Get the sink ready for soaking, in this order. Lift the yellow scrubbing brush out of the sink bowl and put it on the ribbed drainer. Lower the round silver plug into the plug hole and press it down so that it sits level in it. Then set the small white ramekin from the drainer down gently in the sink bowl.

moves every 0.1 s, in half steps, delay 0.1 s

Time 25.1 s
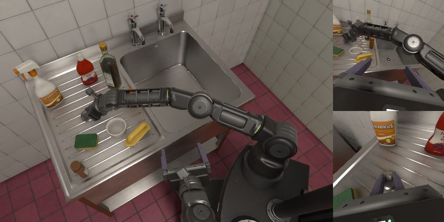C560 R406740387434573517525500597022e535679364 L516682323489550586598493517110e575622202

hold
hold
hold
R502488500
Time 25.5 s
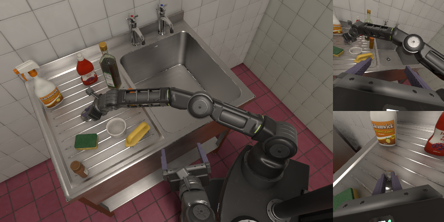C560 R406740387434573517525500597019e535679364 L516682323489550586598493517110e575622202

R504474501
R510456504
R515444509
R520442514
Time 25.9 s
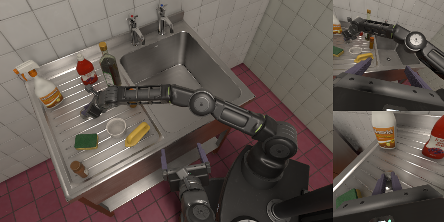C560 R407733388434573518525500597019e536676365 L516682323489550586598493517110e575622202

R520446514
R516458511
R513472506
R508486503
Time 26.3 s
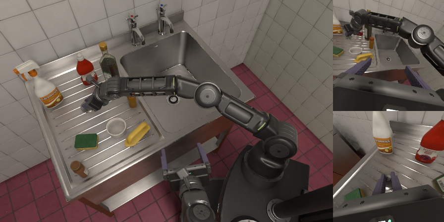C560 R410723391434573517525500597019e539668369 L516682323489550586598493517110e575622202

hold
hold
hold
R513488504500504500500
